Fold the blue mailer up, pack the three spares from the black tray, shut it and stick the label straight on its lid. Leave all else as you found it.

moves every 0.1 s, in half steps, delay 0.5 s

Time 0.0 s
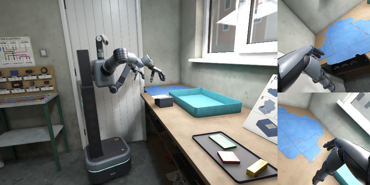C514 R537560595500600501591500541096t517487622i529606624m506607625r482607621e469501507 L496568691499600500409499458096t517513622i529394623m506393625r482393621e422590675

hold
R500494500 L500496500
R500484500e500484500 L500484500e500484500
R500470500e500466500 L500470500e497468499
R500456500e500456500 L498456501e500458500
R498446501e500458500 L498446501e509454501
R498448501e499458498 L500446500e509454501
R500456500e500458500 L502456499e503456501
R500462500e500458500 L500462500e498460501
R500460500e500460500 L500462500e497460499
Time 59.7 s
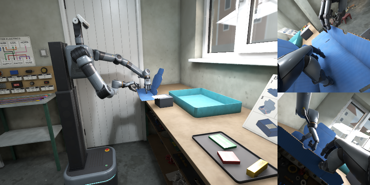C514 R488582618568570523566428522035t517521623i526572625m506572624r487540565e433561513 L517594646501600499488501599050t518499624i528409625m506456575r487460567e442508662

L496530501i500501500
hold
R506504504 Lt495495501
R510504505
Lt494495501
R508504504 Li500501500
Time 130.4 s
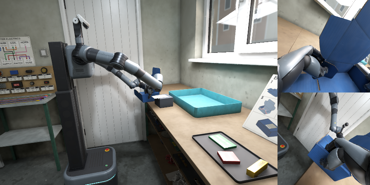C514 R513590564492598520458479588004t518540621i525561625m506559623r486544557e469509490 L524587630523537410403500476009t517464622i525438623m506440623r487460562e415526679

L405502513
L387502487r500500501e411468536
L382500472e411464530
L382500468e414464522
L386500460
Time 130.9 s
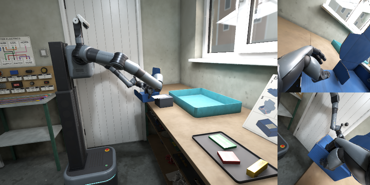C514 R513590564492598520458479588004t518540621i525561625m506559623r486544557e469509490 L509587651523537410403500475040t517481624i526424625m506425625r487460566e406519686

L396500454
L432500448
L470502445
L506502447
L531502455
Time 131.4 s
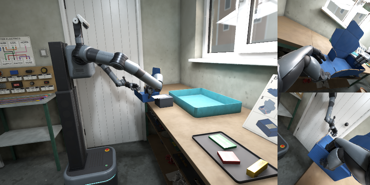C514 R513590564492598520458479588004t518540621i525561625m506559623r486544557e469509490 L480587644523538411403500475041t517482624i526425625m506424625r487460566e383510694

L546502475
L556504495
L560504502
L559504500
L558502490
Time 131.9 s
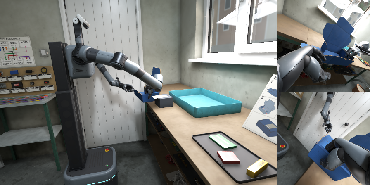C514 R513590564492598520458479588004t518540621i525561625m506559623r486544557e469509490 L473587630523538410403500476041t517482624i526425625m506424625r487460566e377512693

L553502477
L541502460i500498500
L526502448t500497500i500502500m500503500
L518502445500500500500t500491500i499508500m500509500
L515502448t500488500i499511500m500512500
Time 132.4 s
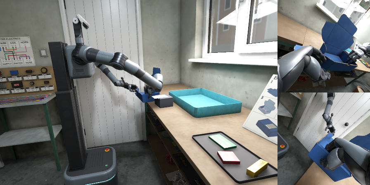C514 R513590564492598520458479588004t518540621i525562625m506559623r486544556e469509490 L486587629523537410403500476040t517482624i526426625m506424625r487460566e386518692

L514502457t500488500i499505500m500512500
L511502471t500498499i500500499m500501499
L508502482502500499500t500499499i500499500m500498499r500500499
L507502491t501492498i499506500m500503499r500500498
Li499508499m500506499r500500497
